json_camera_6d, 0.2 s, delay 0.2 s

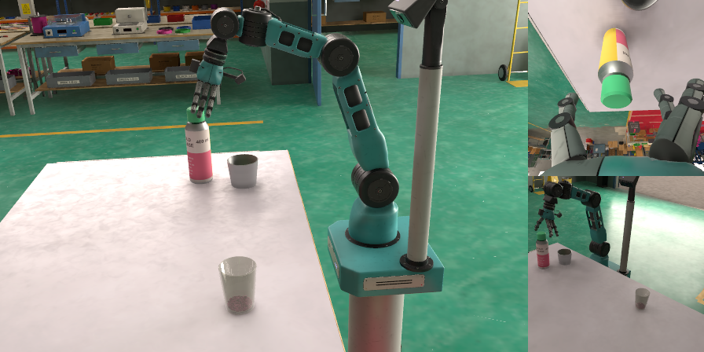R -169 -184 1511, -31 89 34, 9 39 -92, 103, tips 0 -60 122, 19 86 108, 0 58 123, -19 86 109. Camera 623, -4 -92 -39
{"arm": {"position": [-0.169, -0.184, 1.511], "rotation": [0.946, 0.254, 0.200, 0.091, 0.385, -0.918], "gripper": 0.103, "thumb": [0.000, -0.060, 0.122], "index": [0.019, 0.086, 0.108], "middle": [0.000, 0.058, 0.123], "ring": [-0.019, 0.086, 0.109]}}

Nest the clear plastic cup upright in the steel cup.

{"arm": {"position": [-0.149, -0.219, 1.478], "rotation": [0.943, 0.242, 0.230, 0.124, 0.384, -0.915], "gripper": 0.092, "thumb": [0.000, -0.058, 0.121], "index": [0.019, 0.085, 0.108], "middle": [0.000, 0.055, 0.123], "ring": [-0.019, 0.085, 0.108]}}
